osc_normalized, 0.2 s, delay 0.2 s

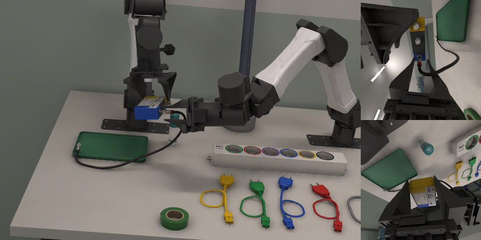R 192 -246 151, 20 15 -97, 22 96 19, 59. L 289 -214 154, -22 -96 -20, 34 12 -93, 28. Camera 1625 -232 762, -91 3 -42, 0 100 8

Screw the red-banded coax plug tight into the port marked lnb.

[0.000, 0.000, 0.000, 0.000, 0.000, 0.000, -0.32, 0.000, 0.002, -0.001, 0.061, 0.243, 0.048, 1.00]
